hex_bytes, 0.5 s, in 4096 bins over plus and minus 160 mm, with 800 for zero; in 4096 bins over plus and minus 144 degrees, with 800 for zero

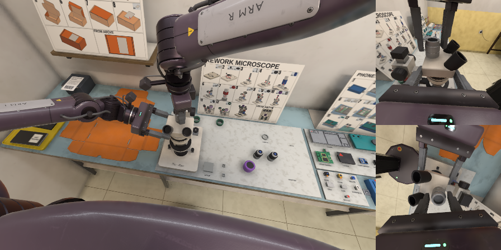R -25 412 329, -1 100 1, -24 -1 97, 45. L -67 466 317, 93 34 -12, -13 2 -99, 75. Base. Camera 672, 0 82 57, 100 0 0

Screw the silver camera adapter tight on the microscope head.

8028047FF7FD7FE7FDBFE800800800800800800653800800800
